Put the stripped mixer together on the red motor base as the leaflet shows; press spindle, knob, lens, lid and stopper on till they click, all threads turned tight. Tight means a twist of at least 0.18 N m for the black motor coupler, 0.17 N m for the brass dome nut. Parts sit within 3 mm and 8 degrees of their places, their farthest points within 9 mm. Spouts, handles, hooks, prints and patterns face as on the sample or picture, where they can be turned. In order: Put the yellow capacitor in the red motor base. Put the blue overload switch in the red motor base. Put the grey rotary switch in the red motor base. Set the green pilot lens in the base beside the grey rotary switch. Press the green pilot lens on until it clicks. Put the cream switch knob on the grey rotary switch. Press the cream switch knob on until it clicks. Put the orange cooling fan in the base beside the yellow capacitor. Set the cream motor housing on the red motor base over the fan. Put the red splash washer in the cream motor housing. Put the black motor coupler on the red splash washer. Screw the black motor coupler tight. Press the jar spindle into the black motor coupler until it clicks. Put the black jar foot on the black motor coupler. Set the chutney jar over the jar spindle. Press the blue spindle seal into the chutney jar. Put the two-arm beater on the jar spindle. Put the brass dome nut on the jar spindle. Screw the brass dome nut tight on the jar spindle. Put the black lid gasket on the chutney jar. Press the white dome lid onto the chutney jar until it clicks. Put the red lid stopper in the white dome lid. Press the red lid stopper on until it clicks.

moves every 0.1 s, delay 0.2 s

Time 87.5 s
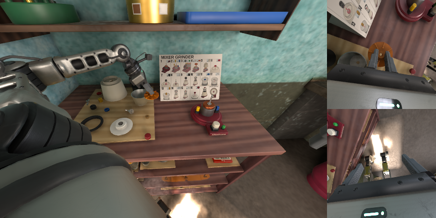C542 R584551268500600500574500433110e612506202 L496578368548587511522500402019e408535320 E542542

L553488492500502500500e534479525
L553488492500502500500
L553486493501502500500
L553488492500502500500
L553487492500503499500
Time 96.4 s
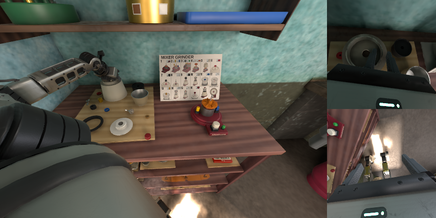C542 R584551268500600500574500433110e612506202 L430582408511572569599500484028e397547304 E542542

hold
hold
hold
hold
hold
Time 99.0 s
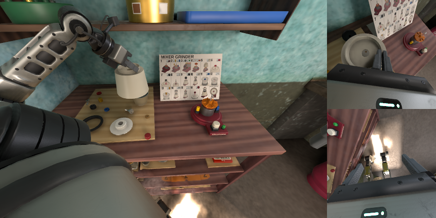C542 R584550268500600500574500433110e612506202 L478547365549572548570500428004e398543306 E542542

L554490496501514499500
L553491489501514500500
L552492485500514500500
L552493482500513500500
L552494481501513500500e530477522
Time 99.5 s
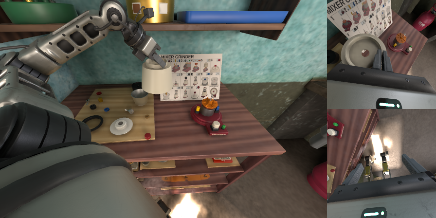C542 R584550268500600500574500433110e612506202 L507543362561572533549500413004e410531323 E542542

L552496481501513500500
L551498482500513500500
L552502484500514500500
L553502487501514499500
L553504489501514499500
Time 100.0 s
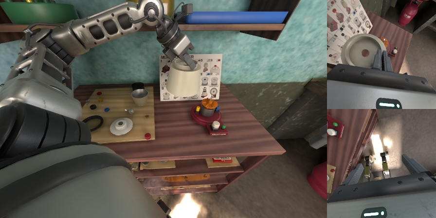C542 R584550268500600500574500433110e612506202 L538542351567573515523500403004e429521334 E542542

L551506490500514499500
L543508493500512500500e539496509
L533509495501509500500e530496505
L519508498501505499500
L507507499
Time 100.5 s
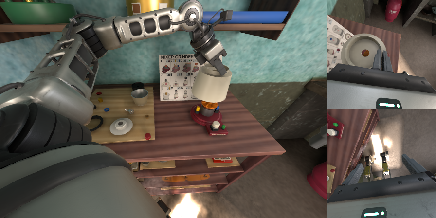C542 R584550268500600500574500433110e612506202 L559546347569572501503499400004e450518340 E542542

L501503501500500500500
hold
L500499500
hold
L499500500
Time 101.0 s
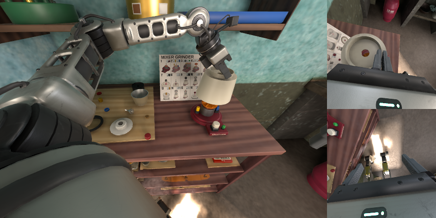C542 R584550268500600500574500433110e612506202 L562548347569572500501499400004e452518340 E542542

L499505500501500499500
L499512500
L499523501
L500532501
L500536501
L500536500501500500500
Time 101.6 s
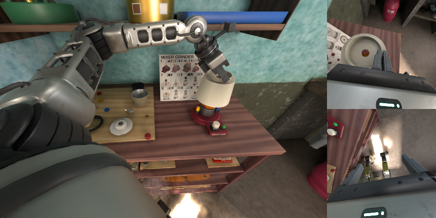C542 R584550268500600500574500433110e612506202 L561555347570572501501500400004e451522341 E542542

L500535500
L499534500
L499526500
L500518500
L500510500
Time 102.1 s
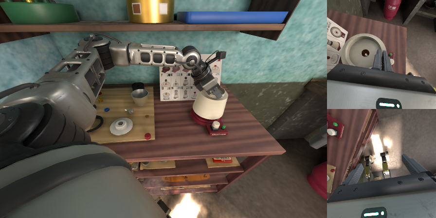C542 R584550268500600500574500433110e612506202 L561574347570572501501501400004e451529342 E542542

L500506500
L500502500e502497500
hold
hold
hold
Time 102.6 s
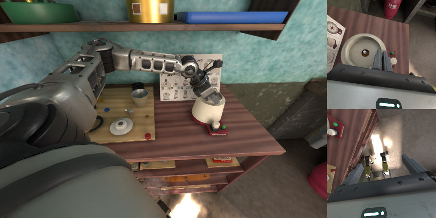C542 R584551268500600500574500433110e612506202 L562578347570571501501500400004e452529342 E542542

L500501500500500500514
hold
hold
hold
L500499500
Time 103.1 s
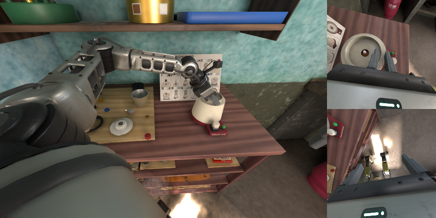C542 R584551268500600500574500433110e612506202 L561579347570572501501500400018e452529342 E542542

L500495500
L499490501
L492484503500498500500
L484481507500495501535
L470485512500492502500
L459493516500489502500
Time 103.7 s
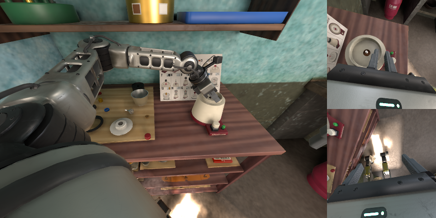C542 R584551268500600500574500433110e612506202 L558573348569572503504500400027e448527341 E542542

L451501519500487502500
L449505521499486502500
L448508521499486502500
L449508520499487502500
L448509520499487503500
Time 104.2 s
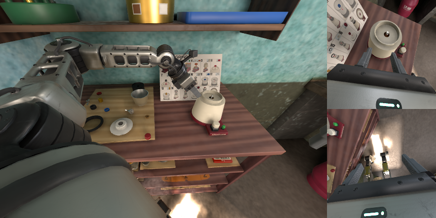C542 R584551268500600500574500433110e612506202 L533572358564574518527500404053e427530334 E542542

L449508520499486503500
L449508520499486502500
L448508520499487502500
L448508520499487502500
L448508520499486502500
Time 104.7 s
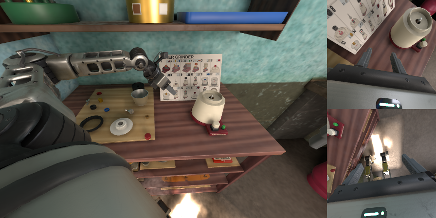C542 R584551268500600500574500433110e612506202 L503577370554577533552500415053e409535322 E542542

L448508520499486502500e481510476
L448508519499486502500e484511477
L448508519498487502500e485508479
L448508519498487502500e488506481
L448509519498486502500e490507483
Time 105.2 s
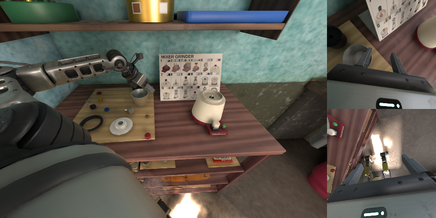C542 R584550268500600500574500433110e612506202 L478581380543579543570500429053e399539309 E542542

L448508520499486501500
L448508519499486501500
L448508519498486502500
L448509519498486502500
L447510519498486501500e498504495
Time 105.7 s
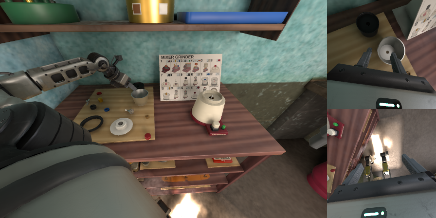C542 R584551268500600500574500433110e612506202 L450585390529582549586500449053e395541302 E542542

L447512518498487501500
L448514518498487501500
L448515518498486501500
L448515518498486501500
L448515518498486501500e506500510
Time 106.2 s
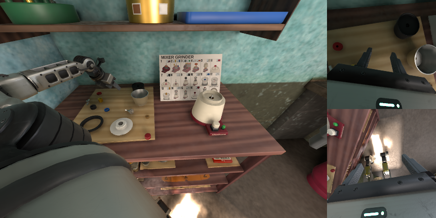C542 R584551268500600500574500433110e612506202 L422592400516584551596499472053e395541302 E542542

L449515518499486501500e508500515
L450514518499487501500e511499519
L454513516498488501500
L466509512499491500500
L479506507500494500500
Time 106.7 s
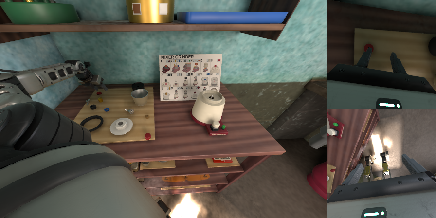C542 R584550268500600500574500433110e612506202 L395600409502586550600500495053e400540311 E542542

L490503503
L497501501
hold
hold
L501503501
L500506501
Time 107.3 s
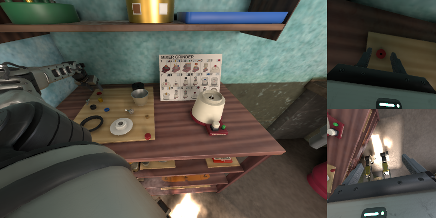C542 R584551268500600500574500433110e612506202 L389602411500586550600500501053e403539314 E542542

L500511501499500501500
L501513502
L501512501
L500508500
hold
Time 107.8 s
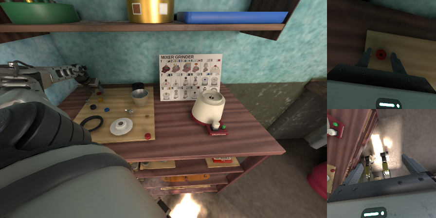C542 R584551268500600500574500433110e612506202 L390607412499587550600501501053e405538317 E542542

hold
hold
L500500500500500500460
L500500500500500500460
L500500500500500500465
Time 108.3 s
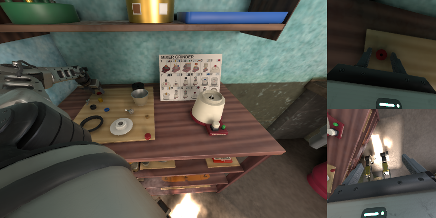C542 R584551268500600500574500433110e612506202 L389608412499587550600501501035e405538317 E542542

hold
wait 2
L502496500500501500500
L505491499
L515486496500503499500
L526482492500506499500
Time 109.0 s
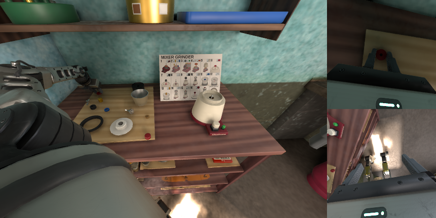C542 R584551268500600500574500433110e612506202 L390606412499587550600501500030e404538316 E542542

L538481488500508500500
L547483486500510500500
L551485485500511500500
L552485485500511500500
L552485484500511500500
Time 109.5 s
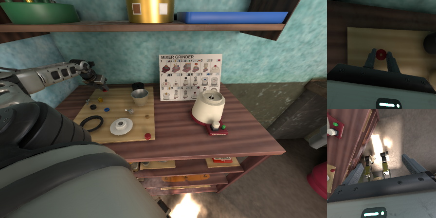C542 R584551268500600500574500433110e612506202 L413596404508587549599501483030e398539307 E542542

L553485484499511499500
L552486484499511499500
L552486485500512500500
L552487485500512500500
L553488484500511499500
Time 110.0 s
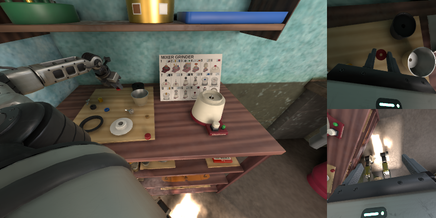C542 R584551268500600500574500433110e612506202 L438589397517587547594501465030e397538306 E542542

L553489484499511499500
L553489484500512500500
L553490484500512500500
L553491483500511500500
L553491484500511499500
